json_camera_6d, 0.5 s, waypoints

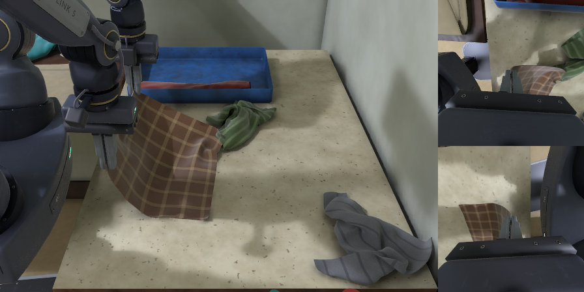R -195 26 793, -2 81 59, -100 -4 1, 3. L -187 -128 1004, -2 81 59, 100 4 -1, 3. Base. Camera 611, 0 -81 -59
{"right": {"position": [-0.195, 0.026, 0.793], "rotation": [-0.032, 0.587, -0.809, -0.999, -0.036, 0.014], "gripper": 0.003}, "left": {"position": [-0.187, -0.128, 1.004], "rotation": [0.033, -0.588, 0.808, 0.999, 0.039, -0.012], "gripper": 0.003}, "base": [0.000, 0.000, 0.000]}

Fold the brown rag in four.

{"right": {"position": [-0.194, 0.001, 0.774], "rotation": [-0.009, 0.587, -0.810, -0.999, -0.047, -0.022], "gripper": 0.003}, "left": {"position": [-0.192, -0.152, 0.985], "rotation": [0.011, -0.587, 0.809, 0.998, 0.052, 0.025], "gripper": 0.003}, "base": [0.000, 0.000, 0.000]}
